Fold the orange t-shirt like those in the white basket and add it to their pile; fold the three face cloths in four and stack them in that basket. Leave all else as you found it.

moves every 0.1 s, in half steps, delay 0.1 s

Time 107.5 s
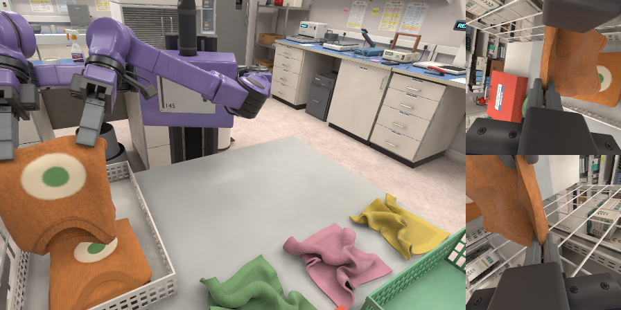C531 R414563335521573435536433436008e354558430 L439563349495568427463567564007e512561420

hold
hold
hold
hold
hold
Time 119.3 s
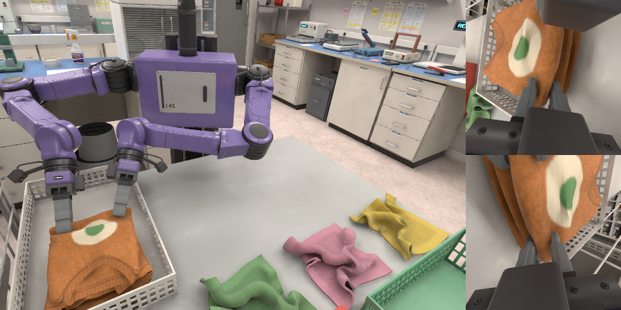C531 R411623356521575437538435435024e338575449 L435623370495569428462566565024e519594423

R480466545505500503505 L480466545508498502505e479502503
R488442540509500506500 L490442541512498503500e481496501
R497426534513500507504 L497428536514498503505e482488497
R506420526515500508500 L508420525515496504500e489482495
R512422518517498506503 L513422520517496504503e491478494
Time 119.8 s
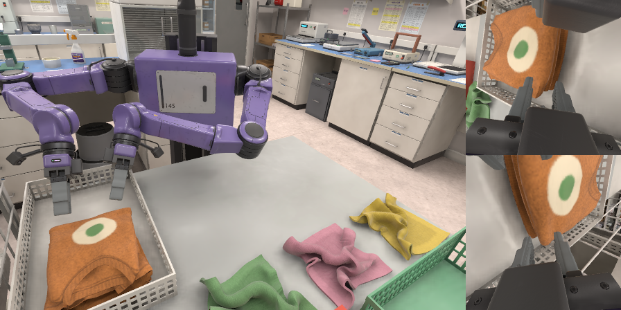C531 R408613364519578441540439432033e336571453 L432614378495573432460561569033e516593423

R517428513519498505500 L523428516519496505500e502478492
R522430510522496504503 L533432515519496505504e511474490
R527434507522496504500 L545434516519496505500e528464487
R532434504522496504504 L554436516519498505503e544444482
R537438501522496504500e539474444 L562438516519498505500e565432481
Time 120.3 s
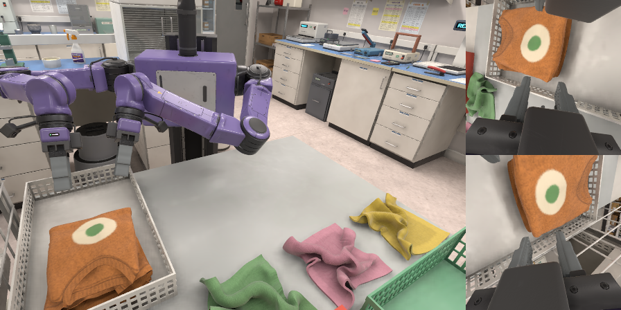C531 R411600366517586451543449425039e339567447 L437600381494581442456550574040e517589421

R540444498522496504500 L568444515519498505500e576420484
R536454495518496503500 L563454512517496504500e568434491
R530464495514496503500 L552466507515496504500e552456497
L532480504
R509490498
